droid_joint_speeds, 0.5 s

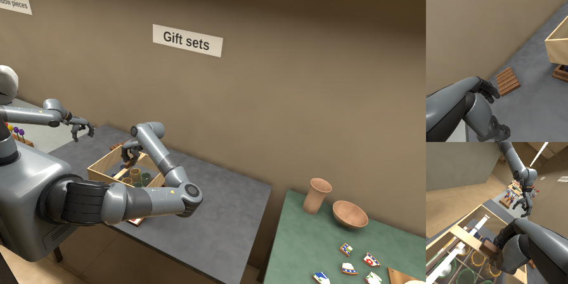R joints 51 47 -45 113 91 -71 -25, 494 0 1028, -4 4 -100, -2 100 4, 10, tips 16 33 123, 25 59 124, 6 60 125, -14 43 56. L joints 26 95 -41 118 66 -40 34, 564 366 1000, 1 1 -100, -98 19 -1, 60, tips 16 -8 123, 27 -85 124, 6 -85 124, -13 -40 66. Torso joints 706. Base. Camera -206 -624 1737, 80 27 -53, 39 -91 12

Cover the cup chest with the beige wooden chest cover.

[-0.13, -0.02, -0.13, 0.02, -0.24, 0.16, 0.03, 1.00, 0.002, -0.001, 0.001, 0.000, 0.002, 0.001, 0.000, 0.000, 0.000, 0.000, 0.000, 0.000, 0.00, 0.00, 0.00, 0.00, 0.00, 0.00, 0.00, 0.38, 0.000, 0.000, 0.000, 0.000, 0.000, 0.000, 0.000, 0.000, 0.000, 0.000, 0.000, 0.000, 0.000, 0.000, 0.000, 0.000]
